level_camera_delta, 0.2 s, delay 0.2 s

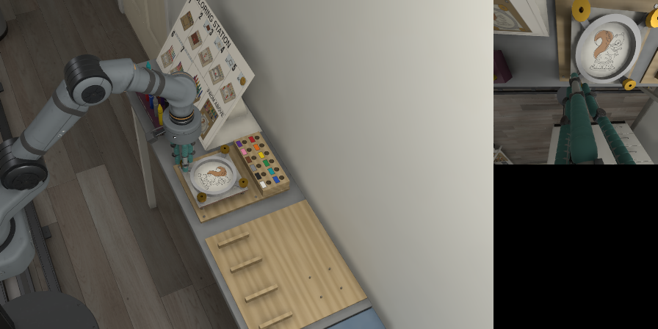R -123 1374 1009, -1 100 0, 94 1 -33, 25. Base. Camera 2295, 3 81 59, 100 -4 0

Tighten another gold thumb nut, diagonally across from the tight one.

R503500502500610499475 B500500500
